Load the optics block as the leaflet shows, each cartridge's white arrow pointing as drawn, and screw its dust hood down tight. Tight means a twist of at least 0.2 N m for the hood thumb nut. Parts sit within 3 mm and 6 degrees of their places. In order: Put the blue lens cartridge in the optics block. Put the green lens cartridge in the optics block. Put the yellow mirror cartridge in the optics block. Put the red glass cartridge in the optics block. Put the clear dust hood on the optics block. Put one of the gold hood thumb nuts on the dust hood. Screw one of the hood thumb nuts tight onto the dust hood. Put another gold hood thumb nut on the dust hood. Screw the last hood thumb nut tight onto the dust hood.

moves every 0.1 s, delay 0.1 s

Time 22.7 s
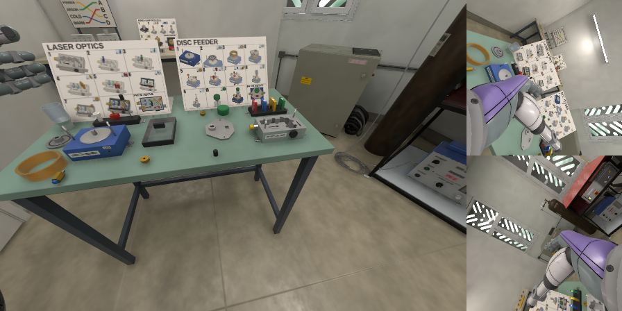C543 R565464322460495592591511540096t515488623i521606624m504606625r487607622e619487229 L428507312565493576569464437096t515512623i521394624m504394625r487393622e403575245 E493543

hold
B500499500
B501497500
B503495501
B504492501
B505488501
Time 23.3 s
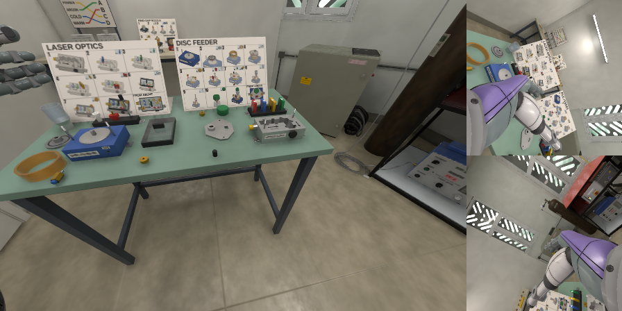C543 R565464322460495592591511540096t515488623i521606624m504606625r487607622e619487229 L428507312565493576569464437096t515512623i521394624m504394625r487393622e403575245 E493543

B507485501
B508483501
B509481502
B510479502
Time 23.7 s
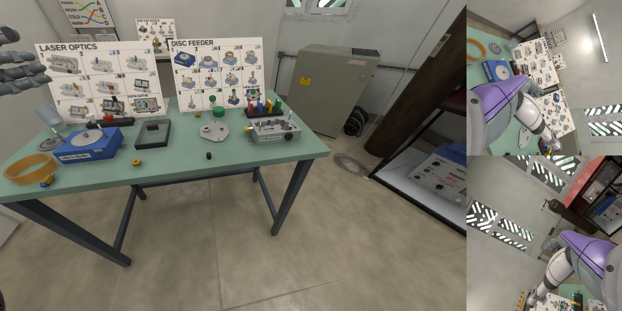C543 R565464322460495592591511540096t515488623i521606624m504606625r487607622e619487229 L428507312565493576569464437096t515512623i521394624m504394625r487393622e403575245 E493543

B511476502
B512474502
B513471503
B514470503
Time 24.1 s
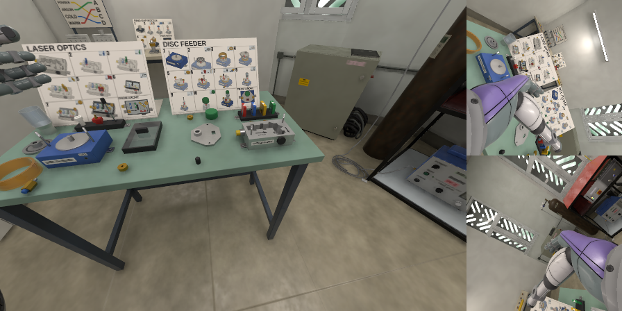C543 R565464322460495592591511540096t515488623i521606624m504606625r487607622e619487229 L428507312565493576569464437096t515512623i521394624m504394625r487393622e403575245 E493543

B515468503
B516466503
B516465503
B516464503
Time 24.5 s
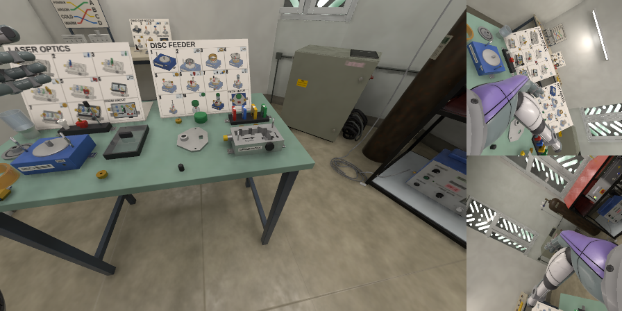C543 R565464322460495592591511540096t515488623i521606624m504606625r487607622e619487229 L428507312565493576569464437096t515512623i521394624m504394625r487393622e403575245 E493543

B517463503
B518462504
B518461504
B518461504
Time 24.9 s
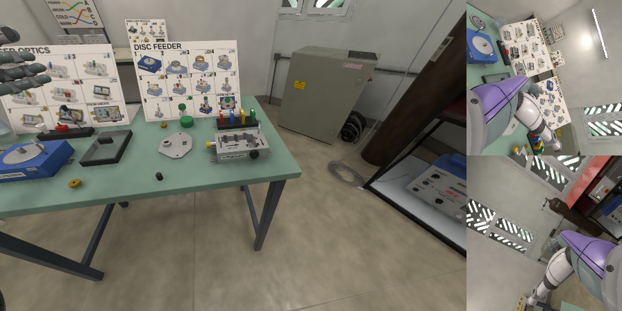C543 R565464322460495592591511540096t515488623i521606624m504606625r487607622e619487229 L428507312565493576569464437096t515512623i521394624m504394625r487393622e403575245 E493543

B519460503
B518461503
B518460504
B518461504
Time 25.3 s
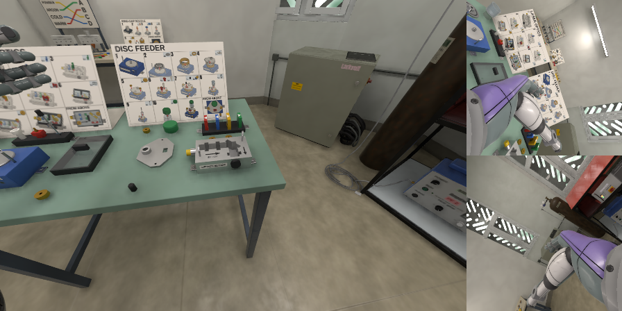C543 R565464322460495592591511540096t515488623i521606624m504606625r487607622e619487229 L428507312565493576569464437096t515512623i521394624m504394625r487393622e403575245 E493543

B518461504
B518462503
B517463503
B517464503
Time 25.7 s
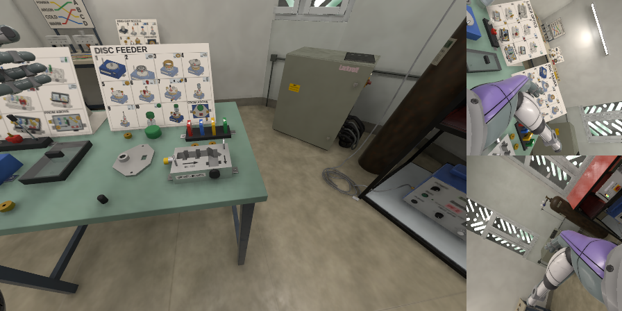C543 R565464322460495592591511540096t515488623i521606624m504606625r487607622e619487229 L428507312565493576569464437096t515512623i521394624m504394625r487393622e403575245 E493543

B516466503
B515467503
B514469503
B514471503
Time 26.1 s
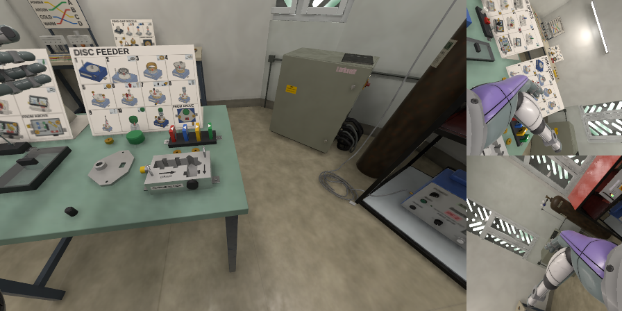C543 R565464322460495592591511540096t515488623i521606624m504606625r487607622e619487229 L428507312565493576569464437096t515512623i521394624m504394625r487393622e403575245 E493543

B513473503
B512475502
B511476502
B509479502
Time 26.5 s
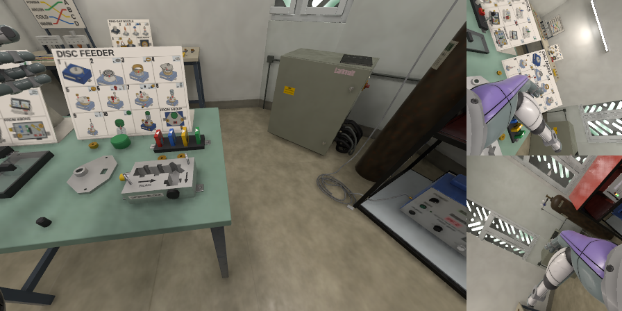C543 R565464322460495592591511540096t515488623i521606624m504606625r487607622e619487229 L428507312565493576569464437096t515512623i521394624m504394625r487393622e403575245 E493543

B508482502
B507484501
B506487501
B505490501
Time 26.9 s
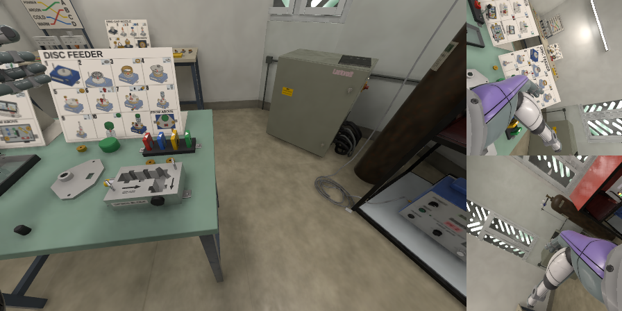C543 R565464322460495591591511540096t515488623i521606624m504606625r487607622e620487230 L428507312565493576569464437096t515512623i521394624m504394625r487393622e404575245 E493543

B503493501
B502495500
hold
hold
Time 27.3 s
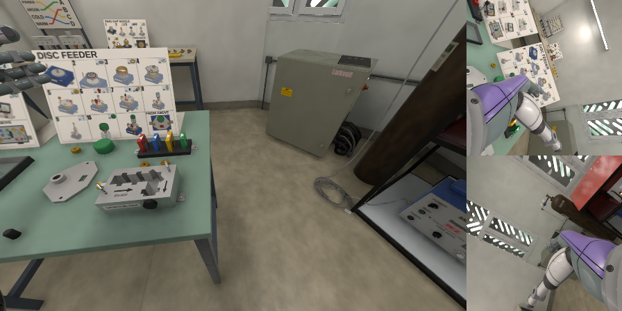C543 R565464322460495591591511540096t515488623i521606624m504606625r487607622e619487229 L428507312565493576569464437096t515512623i521394624m504394625r487393622e403575245 E493543

hold
hold
Lr500501500
Li501500500m501500500r500518501
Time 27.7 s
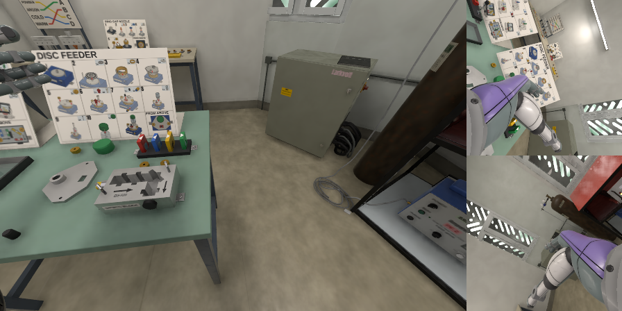C543 R565464322460495591591511540096t515488623i521606624m504606625r487607622e619487229 L428507312565493576569464437096t515512623i521394624m504394625r487393622e403575245 E493543

Li502500500r501547490
Li502500500m502500500r502563461
Lr502544450
Lr502518457
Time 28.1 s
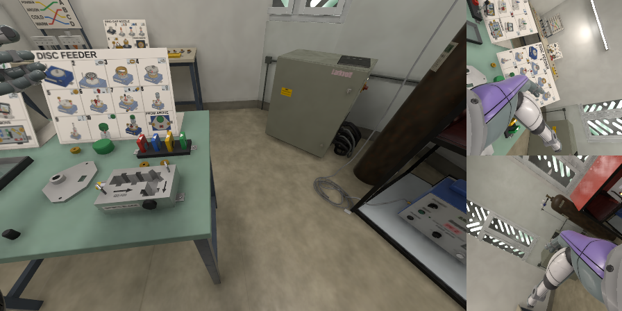C543 R565464322460495592591511540096t515488623i521606624m504606625r487607622e619487229 L428507312565493576569464437096t515512623i523395624m505394625r488442610e403575245 E493543

hold
hold
L502500507498503500500t500498501i501505501m500502500r500500498
L506502514495506500500t500493501i500511501m500508500
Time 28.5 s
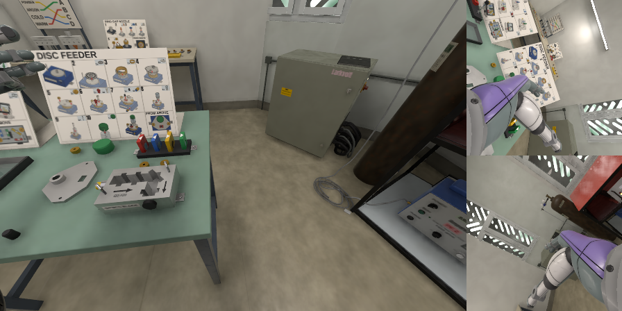C543 R565464322460495592591511540096t515488623i521606624m504606625r487607622e619487229 L428507312565493576569464437096t515512623i523394624m506394625r490460567e403575245 E493543

L519509515492510500500t500489501i500514501m500512500
L534516513489514500500t500487501i500512500m500512500
L540519511487517500500t500488500i500511500m500512500
L540521511486518501500t500488500i500511500m500512500
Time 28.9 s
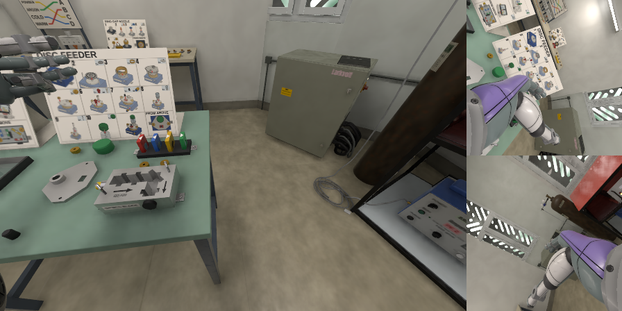C543 R565464322460495592591511540096t515488623i521606624m504606625r487607622e619487229 L437511317575501566559456432079t515501624i523409626m506405625r490460566e403571249 E493543

L539523510485518504500t500488500i500511500m500512500
L539526509483519506500t500488500i500511500m500512500
L535529508481519509500t500489500i500512500m500512500e498481515
L532532507480520512500t500490500i500512500m500512500e492473514
